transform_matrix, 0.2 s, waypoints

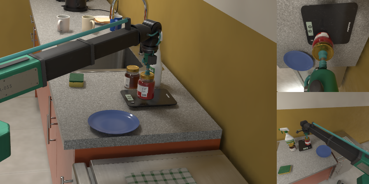R 274 846 145, 0 0 -100, 56 83 0, 0. Camera 1084 -750 831, -43 81 -40, 87 49 7
matrix: -0.828 0.561 -0.001 0.274 0.561 0.828 0.000 0.846 0.001 -0.001 -1.000 0.145; gripper: 0.000

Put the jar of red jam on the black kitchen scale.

matrix: -0.826 0.564 -0.001 0.279 0.564 0.826 0.001 0.847 0.001 0.001 -1.000 0.132
